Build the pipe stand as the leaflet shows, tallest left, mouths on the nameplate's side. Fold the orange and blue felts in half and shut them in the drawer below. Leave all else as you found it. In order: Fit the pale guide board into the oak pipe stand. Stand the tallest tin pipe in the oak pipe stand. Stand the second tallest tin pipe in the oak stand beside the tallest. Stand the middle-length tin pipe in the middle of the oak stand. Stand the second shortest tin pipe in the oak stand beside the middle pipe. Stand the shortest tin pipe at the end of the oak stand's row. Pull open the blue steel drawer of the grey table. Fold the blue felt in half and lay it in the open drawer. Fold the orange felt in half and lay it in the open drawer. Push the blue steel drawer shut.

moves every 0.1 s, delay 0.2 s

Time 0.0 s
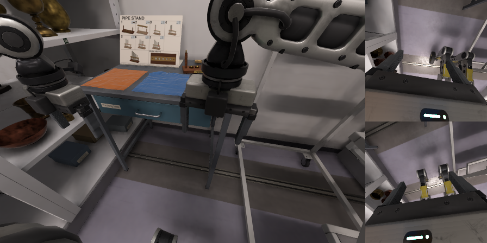C539 R517555298500600500595500470110e584512275 L431562310500600500595500470110e378517261

hold
R500498500 L500498500
R500491500e500491500 L500491500e500491500
R500483500e500483500 L500483500e500482500
R500477500e500478500 L500477500e500479500
R500475500e499477500 L500475500e500481501
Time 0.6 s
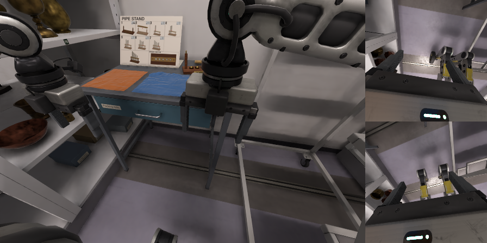C539 R517554298500600500595500470110e584513275 L430562310500600500595500470110e378518261

R500476500e499478500 L500476500e500480501
R500479500e500479500 L500479500e500479500
R500480500e500480500 L500480500e500479500
R500480500e500480500 L500480500e500480500
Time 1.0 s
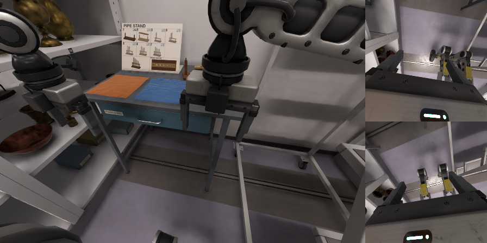C539 R517553298500600500595500470110e584511274 L430561310500600500595500470110e378517262

R500482500e500481500 L500482500e500480500
R500488500e501484501 L500488500e500480499
Le500489499
hold
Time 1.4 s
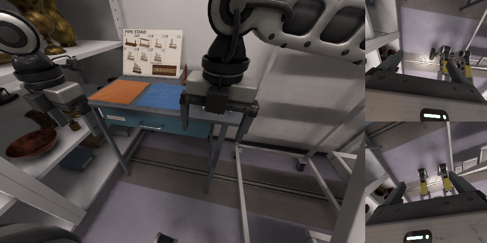C539 R517554298500600500595500470110e584512275 L430562310500600500595500470110e378517261

hold
hold
hold
R508497509504496500500
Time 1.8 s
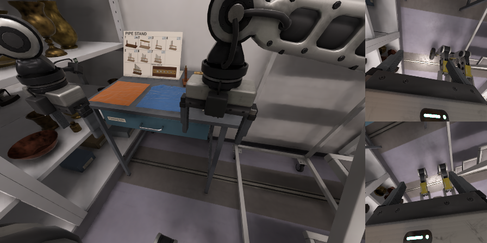C539 R517555298500600500595500470110e584512275 L430562310500600500595500470110e378517261

R516494520509492499500
R524491529513489499500
R528488535515487499500
R531487539517485499500
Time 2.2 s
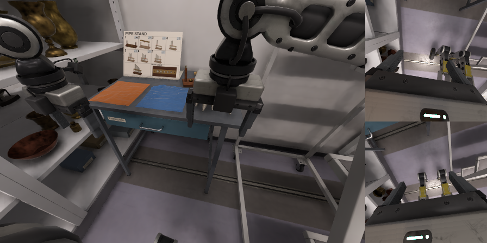C539 R525552307500599515598502482110e589512272 L430562310500600500595500470110e378517261

R532487540518485498500
R530488538517486498500
R527488534515487498500
R521491526512490499500
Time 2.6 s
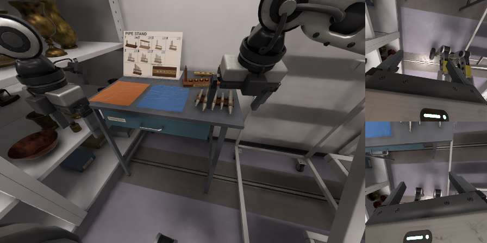C539 R537547322497593536600502502110e598513267 L430562310500600500595500470110e378517261

R515494518508493499500
R507496509504497500500
R501498503502499500500
R500500500
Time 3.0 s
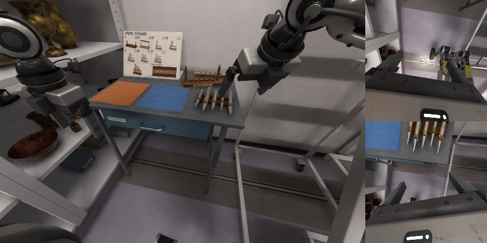C539 R543544331493588547599500514110e603515263 L430562310500600500595500470110e378517261

hold
hold
L501500501
L501501501500499499500
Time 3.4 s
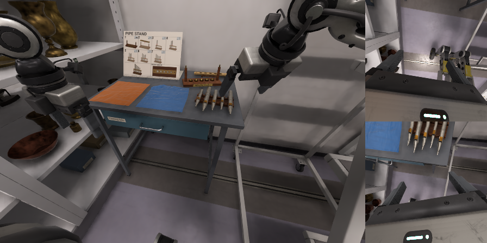C539 R543544331493588548599500514110e603515263 L430562310500600500595500470110e378517261

L501502503500498498500e499503500
L502502504501497497500e499507501
L504503506501496496500e499510503
L505504507501496495500e499511503
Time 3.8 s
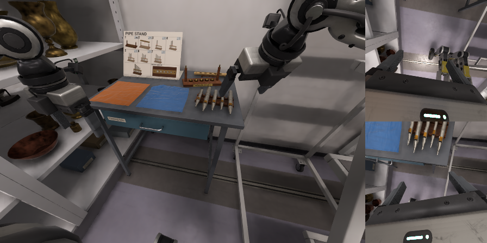C539 R543544331493588548599500514110e603515263 L431563311503600501596498472110e377518262

L507504508501496495500e499513505
L509505509501495494500e500515507
L511505511501495494500e501516510
L512505513501495494500e501515511
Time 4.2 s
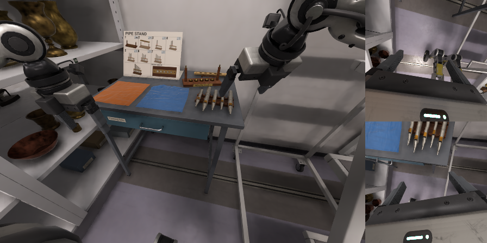C539 R543544331493588548599500514110e603515263 L435565315512599503597489480110e377524264

L515505514501495494500e502514513
L517504515501495494500
L520503516501496494500
Re500500499 L522502516501496495500e508510520
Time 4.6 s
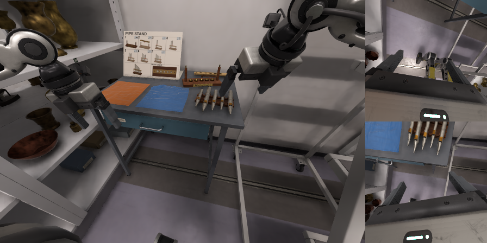C539 R543544331493588548599500514110e603515263 L441567320519598505597481486110e379531270

L523500517501496496500e510506522
Re500500500 L525498519502497497500e512501524
L525498519503497499500e513498524
R500500500e499499500 L524495518503497500500e514495523
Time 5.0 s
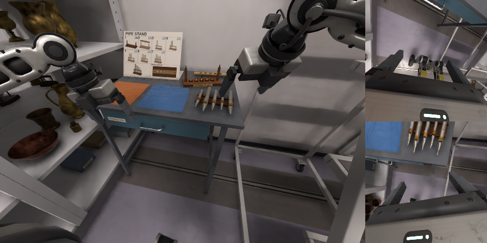C539 R543544331494588548599500514110e603515263 L451568328525597508597476491110e383534279

Re500498499 L523494517503497501500e515490522
L521492517505497502500e516487520
L519490517506497503500e516482518
L516489517506497504500e517480517
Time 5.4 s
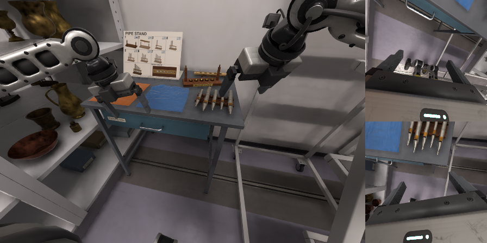C539 R543544331494588548599500514110e603515263 L462564336522596515597478494110e390530289

L513487518507496505500e516478514
L510486517507495506500e515475511
L507485516508495506500e514475508
L504485516508495506500e512476505
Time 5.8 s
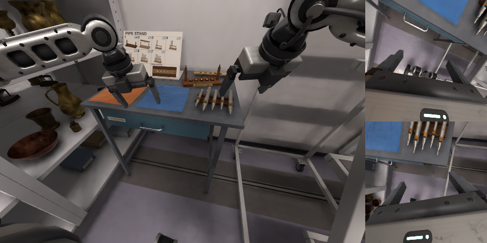C539 R543544331494588548599500514110e603515263 L467558344513596526599487499110e397520296

L501484516508494505500e511476502
L499483515508494505500e510477500
L497484513507495505500e508479498
L496485511507495504500e507481497
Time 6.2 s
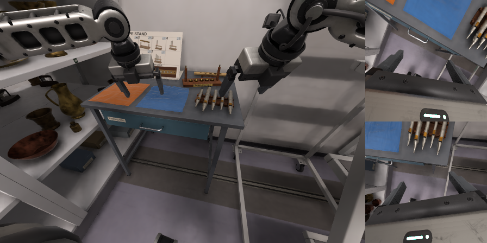C539 R543544331494588548599500514110e603515263 L467551351503593538600495506110e402510297

L496486510506495504500e506484497
L496488508505496503500e505487497
L496491506504497502500e503490497
L497493504503498502500e502492497
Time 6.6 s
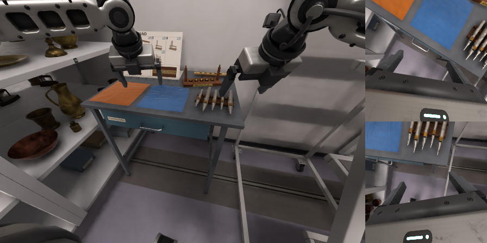C539 R543544331493588548599500514110e603515263 L466546354496589545599499512110e405502296

L498496502
hold
hold
hold
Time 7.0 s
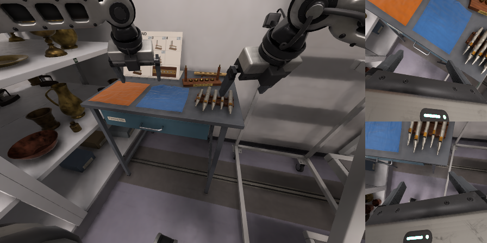C539 R543544331493588548599500514110e603515263 L465544355493588547599500514110e405500295

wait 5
R503496495500505500500 L510493500503500500500
R506492489500511500500 L521486500505501500500
R510488483500516500500 L531479499507502501500
R512486479500519500500 L535476499508502501500
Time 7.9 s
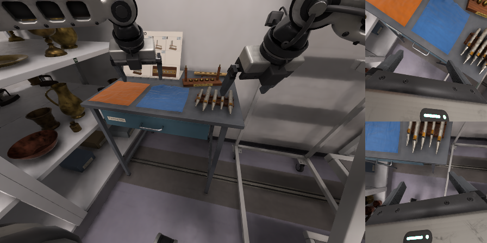C539 R545542328497588548600500506110e603513262 L469541355494586550599500513110e408498296

R512485479499519500500 L537475499508502501500e529479504
R510486481499517500500 L534477498507501501500
R508490485500514500500 L527482499506501500500
R506493490500510500500 L519488500504501500500
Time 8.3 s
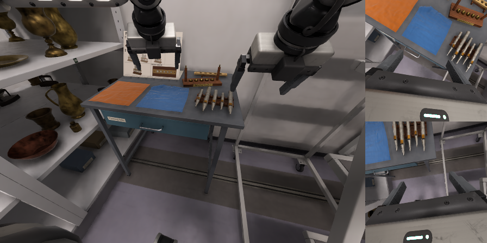C539 R549536320510588547598500479110e604508259 L484531355493580560599500511110e420490298

R503496495500505500500 L509494500502501500500
L503498500
hold
L500500500
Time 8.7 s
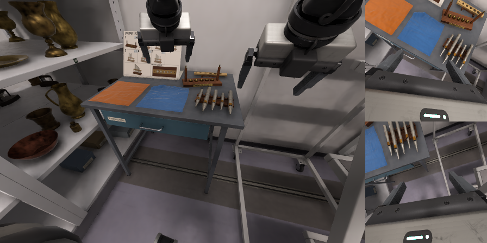C539 R551534317515588546595500469110e604506258 L490527355494577563600500510110e424488298

B500500501
B500500509
B500500525
R499500500 L499500500 B500500542
R498500500 L498500500 B500500555
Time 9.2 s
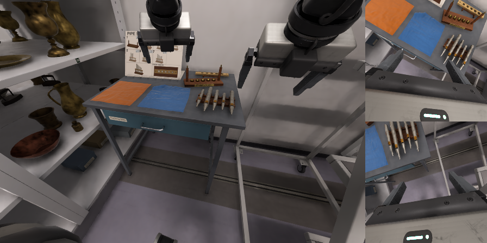C539 R551534317514588546595500470110e604506258 L489527355494577563600500510110e424488298

L498500500 B500500563
R499500501 B500500565
B500500563
B500500555
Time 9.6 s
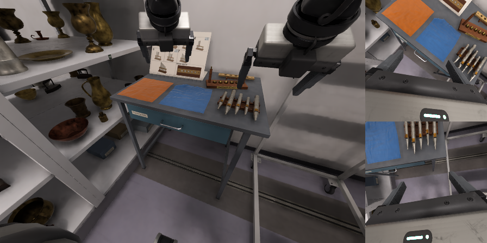C539 R551534317515588546595500470110e604506258 L489527355494577563600500510110e424489298

B500500542
R501500499 L501500500 B500500525
B501500510
R502500499 L502500500 B506500504
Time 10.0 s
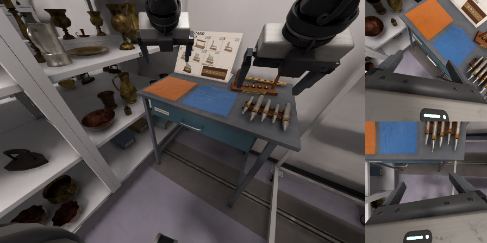C539 R551534317515588546595500470110e604506258 L489527355494577563600499509110e424489298

B515500506
B526500512
B536501518
B544501523
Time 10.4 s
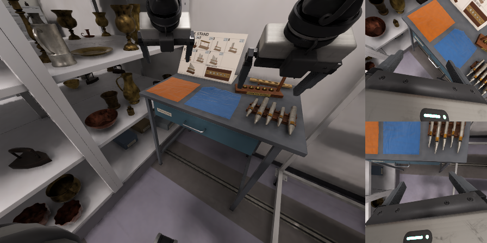C539 R551534317515588546595500470110e604506259 L489527355494577563600500509110e424489299

B550501527
B556501530
B561502532
R499500501 B565502534
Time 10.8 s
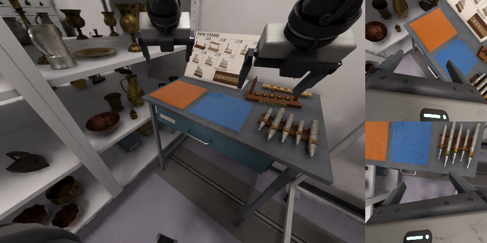C539 R551534317515588546595500470110e603506254 L489527355494577563600500509110e424489296

R499500501 B568502535
L499500500 B568502535
B567503535
B565503534
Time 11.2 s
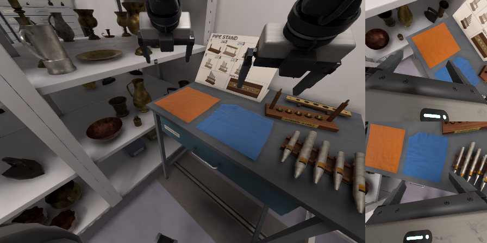C539 R551534317514588546595500470110e604506258 L489528355494577563600500510110e424489298

B562502533
B557501530
B551501527
B544501523
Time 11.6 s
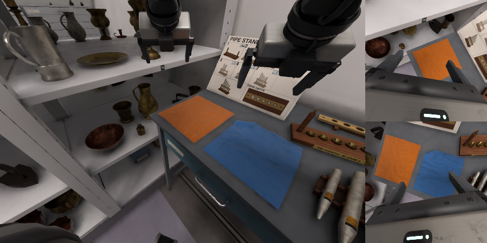C539 R551534317515588546595500470110e604506258 L489528355494577563600500510110e424489298

B536501519
R501500499 L501500499 B527500514
B517500509
B508500504
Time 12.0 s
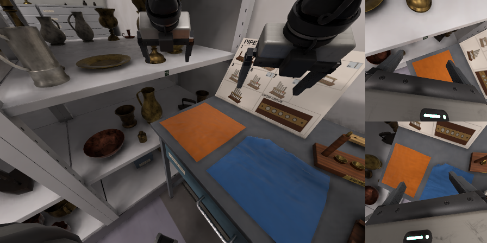C539 R551534317515588546595500470110e604506258 L489528355494577563600500510110e424488298

hold
hold
hold
hold
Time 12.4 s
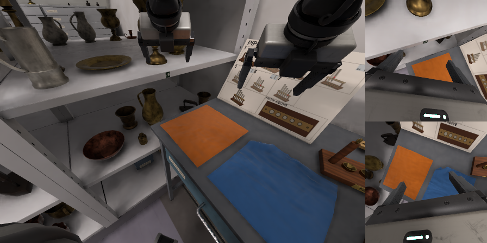C539 R551534317515588546595500470110e604506258 L489528355494577563600500510110e424489298

R506501499501507502460
R513502498501514505460
R519503498502520508465
R523504497503524509500
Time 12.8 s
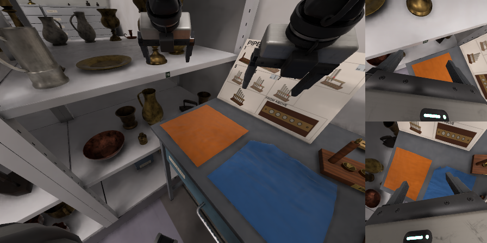C539 R555535316516588545590505457070e605506257 L489528355494577563600500510110e424489298

R525504496503527510500
R525504496502528510500
R525504497502528510500
R525504497503527510500
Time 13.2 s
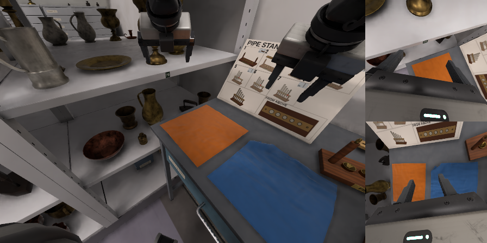C539 R564536315520589542568518428060e610509253 L489528355494577563600500509110e424489298

R525504496503527510500
R525504496503528510500
R525504496503528510500
R525504496503528509500
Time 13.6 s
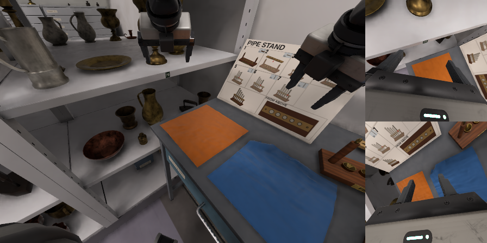C539 R575538313523590536529529409060e614512248 L489528355494577563600500510110e424489298

R525504496503528509500
R524504497503527509500
R525503497504528509500
R525504496504528508500e507503488
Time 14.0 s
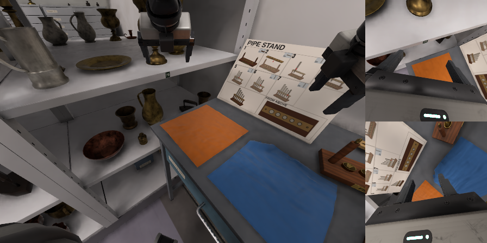C539 R586540312524592531485535407060e618514244 L489528355494577563600500510110e424489298

R525504496504528507500e506502489
R525503497505528507500e505502490
R525504497505528506500
R525504497505529505500
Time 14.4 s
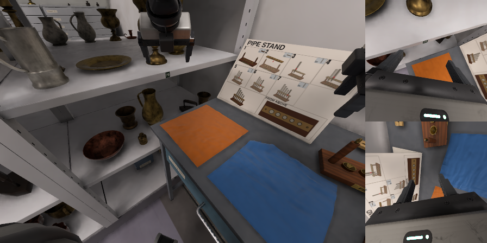C539 R597542310525593526444536425060e621515239 L489528355494577563600500510110e424489298

R524504496505529505500
R525504496505529505500
R525504496505528504500
R525503496505528504500
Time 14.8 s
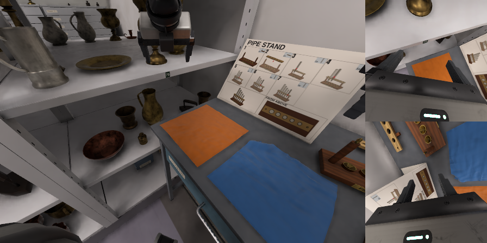C539 R608543308528594522415535460060e622517236 L489527355494577563600500510110e424488298

R525503497505529504500
R525504497505529504500
R525504496505529504500
R525504496505529504500
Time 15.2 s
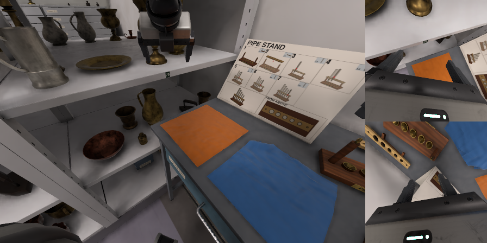C539 R621545307530594515405530508060e623519234 L489527355494577563600500510110e424488298

R524504496505528503500
R524503496505528503500
R525503496506529502500
R525504497506529502500
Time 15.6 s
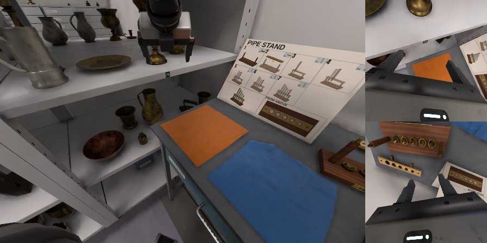C539 R630546305531595509414523545060e624520233 L489527355494577563600500510110e424488298

R525504497506529501500e500499499
R524503497507529500500
R525503496507528500500
R525504496506528500500
